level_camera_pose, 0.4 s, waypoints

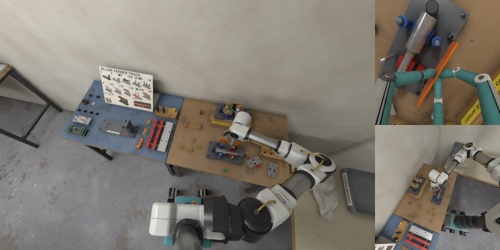R 284 1064 420, 0 100 0, 23 0 97, 0, tips 0 -8 199, 4 4 199, -4 4 199. Base. Camera 1171, 0 89 45, 100 0 0
R571766355500600500523500597000t500500500i500500500m500500500 B500500500

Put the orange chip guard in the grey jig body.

R569768355500600500523500597008t500513495i485489493m517489492
